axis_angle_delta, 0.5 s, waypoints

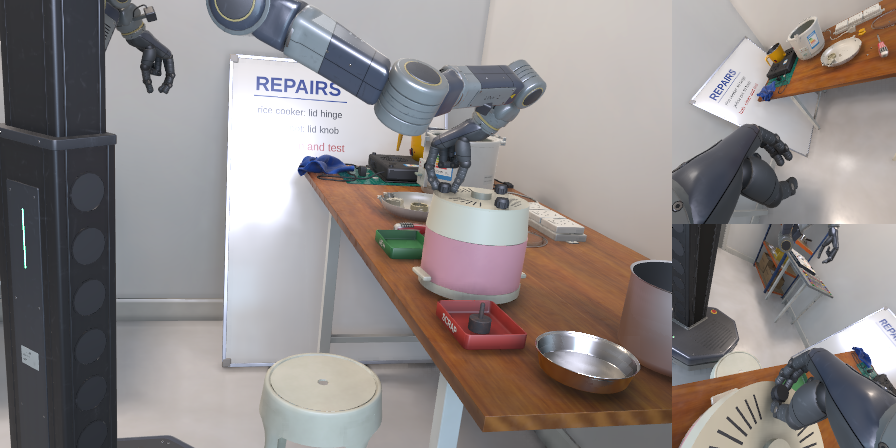R 434 -448 208, 0 0 -100, 3 100 0, 21, tips 15 29 125, 24 65 126, 6 65 126, -10 40 66, -22 39 59. L 386 310 313, 0 0 -100, -100 9 0, 23, tips 15 -28 124, 24 -66 126, 7 -66 125, -10 -40 66, -22 -39 60. Base. Camera -731 -883 460, 83 48 -28, 52 -85 9

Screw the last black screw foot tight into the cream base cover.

right rotation: 0.01 0.01 -1.00 5.6; gripper: 0.4; thumb: 0.1 1.7 -0.6; index: -0.1 -1.0 -0.3; middle: -0.1 -0.9 -0.4; ring: 0.0 0.1 -0.5; little: 0.1 0.0 -0.4
left position: 0.0 0.0 0.0; gripper: 2.3; thumb: 0.0 0.0 0.0; index: 0.0 -0.1 0.0; middle: 0.0 0.0 0.0; ring: 0.0 0.0 0.0; little: 0.0 0.0 0.0
